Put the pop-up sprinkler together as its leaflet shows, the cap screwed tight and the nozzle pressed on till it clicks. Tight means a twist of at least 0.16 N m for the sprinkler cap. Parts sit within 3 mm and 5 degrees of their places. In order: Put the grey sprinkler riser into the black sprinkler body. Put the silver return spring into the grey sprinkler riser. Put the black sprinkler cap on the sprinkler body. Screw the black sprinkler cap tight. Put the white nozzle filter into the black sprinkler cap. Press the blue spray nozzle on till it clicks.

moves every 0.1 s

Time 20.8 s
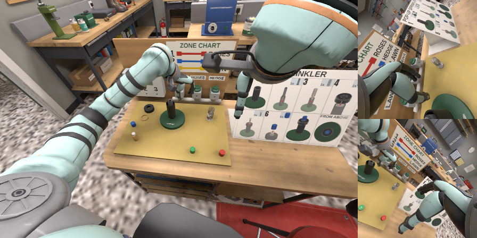C550 R533551308500600500535500594081t513490603i518589604m503590605e594500258 L505589358496600503417498445042t513488605i518434605m503433605e428579319

L547508499499503498500e541507505
L546510498499503498500
L543514499499503498500
L538519499499502498500
L527522498499501498500
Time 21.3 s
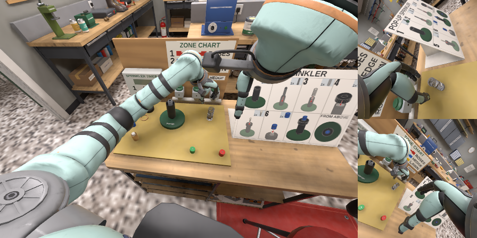C550 R532551307500600500535500594081t513490603i518589604m503590605e594500257 L529597358498600500414499449043t513488605i518433605m503433605e448581320

L516523498500501498500
L507518499
L501511499
L500505499
hold
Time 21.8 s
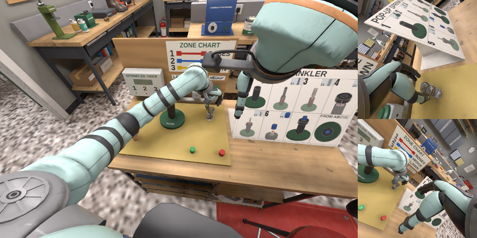C550 R532551307500600500534500594081t513490603i518589604m503590605e594500257 L534605357500600500413500450043t513488605i518433605m503433605e451586317

hold
hold
L499498499
hold
L498499499
hold
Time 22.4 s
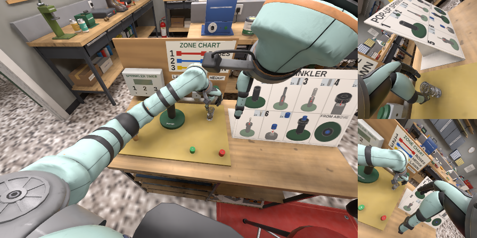C550 R532551307500600500535500594081t513490603i518589604m503590605e594500257 L533606357500600500413500450043t513488605i518433605m503433605e450586317

hold
hold
L500501499t500495500i500505500m500505500
L500505499
L500507499t500495500i500505500m500505500
L500507499t500496500i500505500m500505500
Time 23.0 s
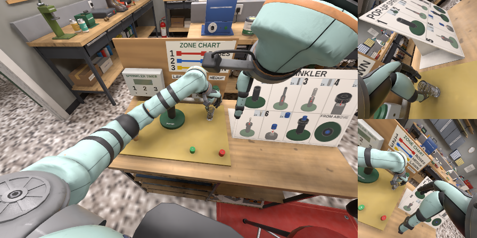C550 R532551307500600500535500594081t513490603i518589604m503590605e594500257 L533609358500600500413500450033t513484605i518438605m503438605e450587316

L500505499t500496500i500505500m500505500
L499502499t500496500i500505500m500505500
L499500498t500496500i500505500m500505500
Lt500498500i500505500m500502500
Lt500497499i500502499
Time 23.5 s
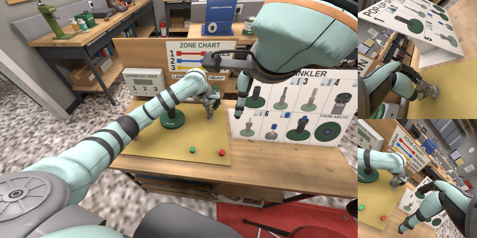C550 R532551307500600500535500594081t513490603i518589604m503590605e594500258 L533610357500600500413500450025t513481605i518444606m503443605e450588316

Lt500493498i499503499m500501499
Lt501489498i499505499m500502499
Lt501492498i499504499
L500499499i500505499m500503499
Lt500493499
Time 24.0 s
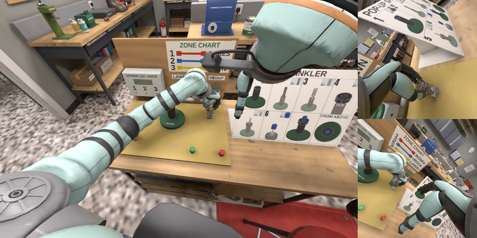C550 R532551307500600500535500594081t513490603i518589604m503590605e594500258 L533610357500600500413500450024t513479604i518444606m503443605e450588316

hold
hold
L500496499
L500493499
L500489499
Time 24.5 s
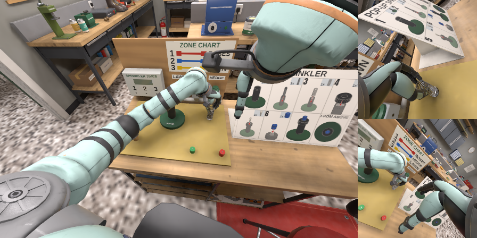C550 R532551307500600500534500594081t513490603i518589604m503590605e594500257 L533609357500600500413500450024t513479605i518444606m503443605e450587316

L500485499
L500481499
L499478499
L493475499
L485471499
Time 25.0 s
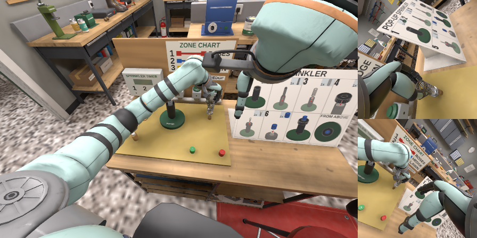C550 R532551307500600500534500594081t513490603i518589604m503590605e594500257 L531597358500600500413500450024t513479605i518444606m503443605e449583319

L473470499
L464469499t501492498i499506498e476490504
L459470500t501490498m500504499
L458472500t501489497i500507498
L458472500
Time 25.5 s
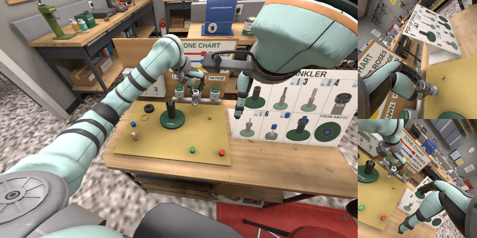C550 R532551308500600500534500594081t513490603i518589604m503590605e594500258 L511582358501600501413501450023t513479604i518444605m503443605e435576321

L458472500
L458473499
L458477499e471487495
L462487499e475495493
L470497499
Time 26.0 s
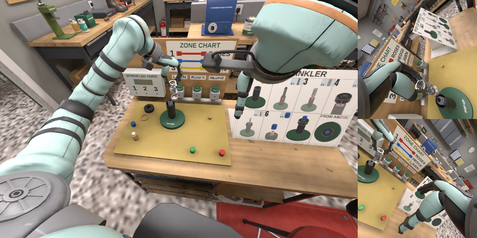C550 R532551307500600500534500594081t513490603i518589604m503590605e594500258 L489572358501600500413501450023t513479604i518444605m503443605e417569319

L482505500
L493508500t501492498i499506499
L499506499t500493499i499505499m501503499
hold
L501498498
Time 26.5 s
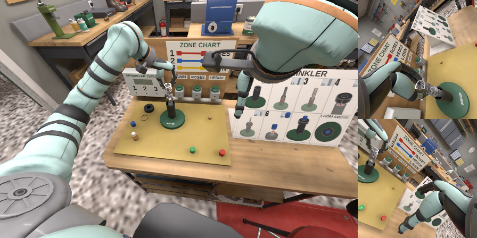C550 R532551307500600500535500594081t513490603i518589604m503590605e594500257 L486575358500600500413500450024t512480605i518444605m504443605e413571316

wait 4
L502498499
hold
hold
L500498498
hold
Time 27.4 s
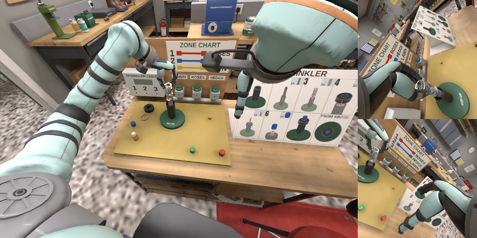C550 R532551307500600500534500594081t513490603i518589604m503590605e594500257 L486575358500600500413500450024t512480605i518444605m504443605e414571317

hold
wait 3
L501500498499500501500
L501503498499500502500
L501505499
L500507499
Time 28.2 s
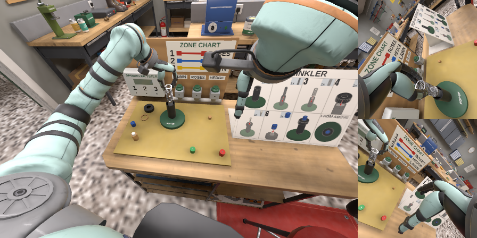C550 R532551307500600500535500594081t513490603i518589604m503590605e594500257 L486577358498600499413498450024t512480605i518444605m504443605e414571317

L500507498
L501508498t502492498i500504499
L501511499
L500515499
L500520499e503518493
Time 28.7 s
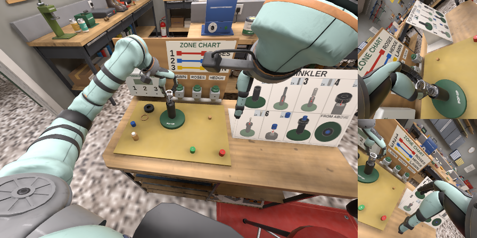C550 R532551307500600500535500594081t513490603i518589604m503590605e594500257 L486585358499600499413498450023t514479604i518444605m504443605e413576315

L501524498e504521492
L501523498e503518492
L500518499t499493498e502514494
L500511499
L500506498
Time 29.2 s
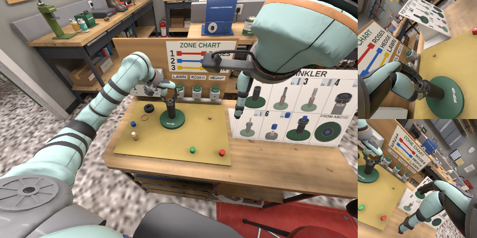C550 R532551308500600500534500594081t513490603i518589604m503590605e594500258 L486595358499600499413498450024t513480604i518444605m504443605e414585311

hold
L501499499
hold
hold
L500497498t501495499i500504499m500502499
L500496498t500498500i500501500m500501500
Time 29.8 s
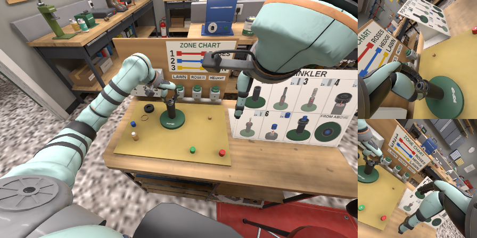C550 R532551308500600500535500594081t513490603i518589604m503590605e594500258 L486596358498600499413498450024t513480604i518444605m504443605e414585311

L500495499t500501500i500499500m500499500
L501493499t500501500i500498500
L501488499t500502500i500498500m500498500
L499484500t500502500i500497500m500497500
L490488505500499500500t500506500i500493500m500494500
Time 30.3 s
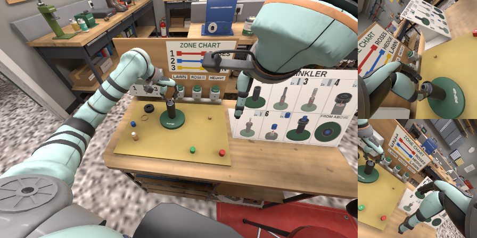C550 R532551308500600500535500594081t513490603i518589604m503590605e594500258 L486592358498600499413498450028t513482604i518442606m504441605e414582312

L481496509500496500500t500511500i500488500m500489500
L479504511500490500500t500515500i500484500m500485500
L481509511500485500500t500516500i499484500m500484500e494508492
L483511509501482500500t500510500
L486511508501481500500
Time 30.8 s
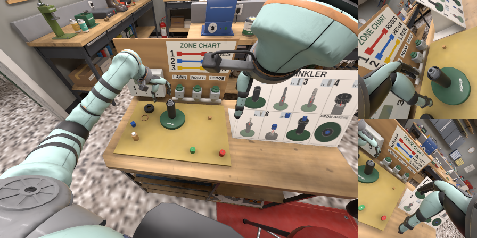C550 R533551308500600500534500594081t513490603i518589604m503590605e594500258 L476595365499600499426499433066t513500604i518421606m504421606e409583309

L486510508501481500500
L486511508501481501500
L486511507500482501500
L486511507500482500500
L486511508501482500500
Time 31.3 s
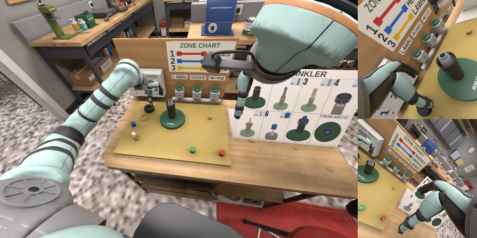C550 R533551308500600500535500594081t513490603i518589604m503590605e594500258 L468602370500600499454499411069t513501604i517420606m504420605e406586305

L486511507501481500500e502508496
L486511507501481500500e503509497
L487511507501482501500e503507498
L487512507500482501500
L487512507500482500500
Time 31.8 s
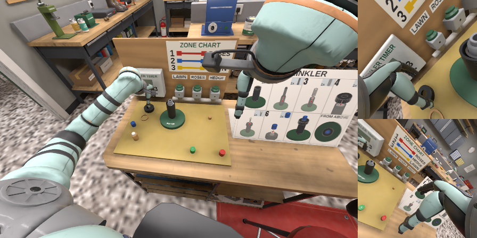C550 R532551308500600500534500594081t513490603i518589604m503590605e594500258 L461608374500600499485499401069t513501604i517420606m504420605e406589303

L486515508501484500500
L486518508501486501500
L490517505501492501500
L495512501501497500500
L498505499
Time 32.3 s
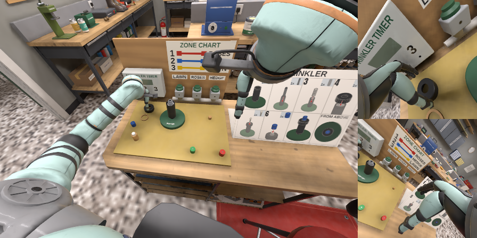C550 R532551308500600500534500594081t513490603i518589604m503590605e594500257 L454618379500600500509500400069t513501604i517420606m504420605e407592301

L500500499500500500500
hold
hold
L501502499t500495500i500503500m500505500
L501507499
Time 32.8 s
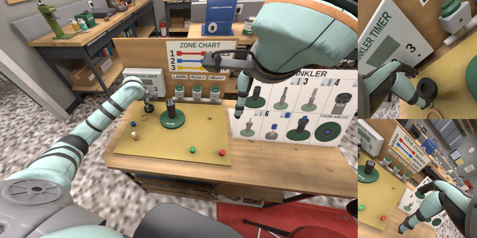C550 R533551308500600500535500594081t513490603i518589604m503590605e594500258 L454619379500600500509500400068t513501604i517420606m504421605e407593301

L501509499t500495500i500503500m500505500
L501509498t500495500i500503500m500505500
L500506498t500495500i500503500m500505500
L500503499t500495500i500503500m500505500
Lt500495500i500503500m500505500
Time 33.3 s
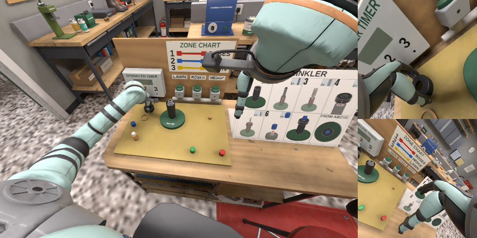C550 R532551308500600500534500594081t513490603i518589604m503590605e594500258 L454624379500600500509500400055t513494604i517425606m504428605e407594300

Lt500501500i500503500m499500500
Lt500501500i500503500m500499500
Li501503500
Li501504500
hold
Lt500496500i500501500m500501500
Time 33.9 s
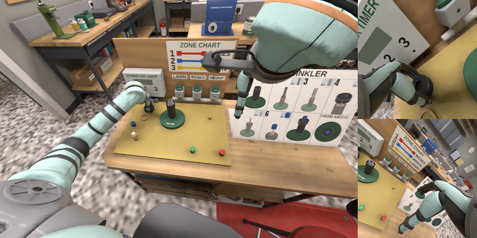C550 R532551308500600500535500594081t513490603i518589604m503590605e594500258 L454624379500600500509500400054t513495604i518430606m504428606e407595300

Lt500490500i499503500m500503500
Lt501485499i499506499m500505499
L501496499t501485499i499508499
L501493499t501485499i500510499m500506499
L500487498
L501482498
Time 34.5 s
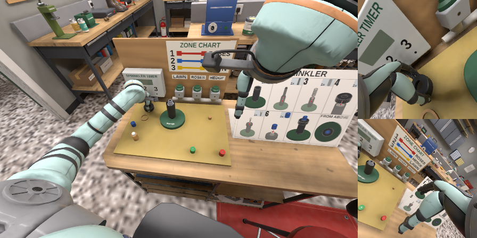C550 R532551308500600500535500594081t513490603i518589604m503590605e594500257 L454622379500600500509500400050t513492604i518430605m503429605e407594300

L502474498
L504468497500498500500
L508464495500492500500
L512463492500486501500
L517466489499483501500
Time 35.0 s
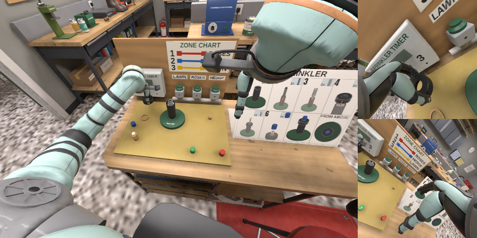C550 R533551308500600500535500594081t513490603i518589604m503590605e594500258 L457605377500600500520500402050t513492605i518430605m503429605e411589306

L520470487499481500500
L523474486500481500500e530493518
L527476484500482501500e521478521
L529477484500483501500e506450527
L528478484500483500500e499426528
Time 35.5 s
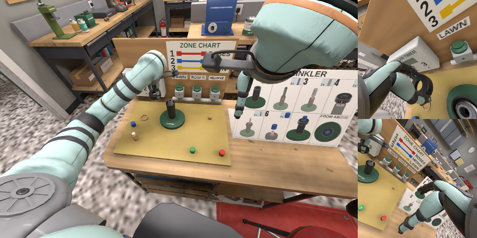C550 R532551308500600500535500594081t513490603i518589604m503590605e594500257 L470592369500600500552500414050t513492605i518430605m503429605e421577317

L524482484499483500500e504418523
L522485484499485500500e512412515
L521488484499486500500e521406506
L522492484499487499500e535411498
Re501500500 L520497487499490499500e538434493
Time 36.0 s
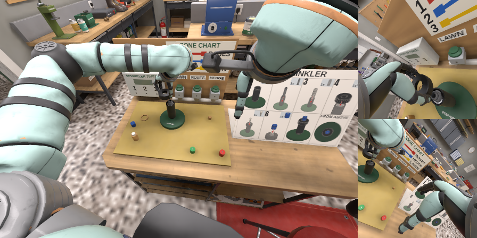C550 R532552308500600500535500594081t513490603i518589604m503590605e594500258 L483587361499600500573501432050t513492605i518430605m503429605e430529324

L512503492500495499500e524468495
L504507496500498499500e511495500
hold
hold
hold
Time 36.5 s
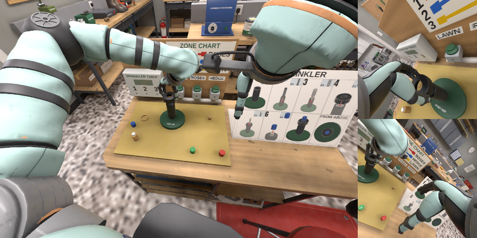C550 R533552308500600500535500594081t513490603i518589604m503590605e594500257 L486589359500600500576500436050t513492605i518430605m503429605e437521322

hold
hold
L500499499
hold
hold
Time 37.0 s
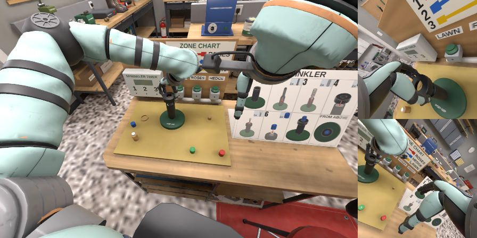C550 R532552308500600500534500594081t513490603i518589604m503590605e594500258 L486590360500600500576500435050t513492605i518430605m503429605e437522323

hold
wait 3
L501501499
L501504499499500500500
L501507499
L500509499
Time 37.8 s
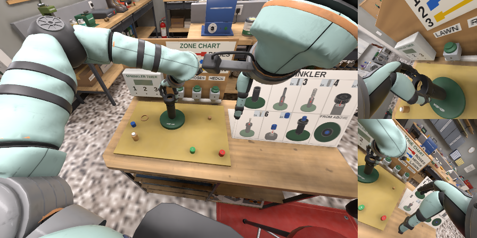C550 R532552308500600500535500594081t513490603i518589604m503590605e594500258 L486592360500600499576499435050t513492605i518430605m503429605e437523323

L500510499
L500509499
L500506498
L500503498500501500500
L500501499501506500500
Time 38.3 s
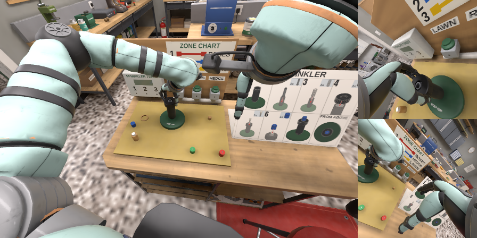C550 R532552308500600500535500594081t513490603i518589604m503590605e594500257 L486597360500600499575499434050t513492605i518430605m503429605e438526324

L500500499501512500500
L501499498501522500500
L501499498500531500500
L501499498500540499500
L501499498500546499500
